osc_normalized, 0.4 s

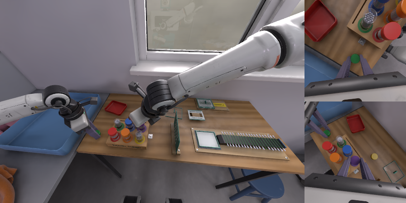R 421 70 94, 32 30 -90, 70 -72 0, 36. L 394 302 15, 5 -7 -100, -78 -62 0, 36. Base. Camera 150 3 489, 72 3 -70, 5 -100 0

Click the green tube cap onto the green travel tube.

[0.001, -0.003, 0.078, -0.001, -0.005, 0.003, 0.20, 0.007, -0.001, -0.003, 0.000, 0.000, 0.000, 0.60, 0.000, 0.000, 0.000]
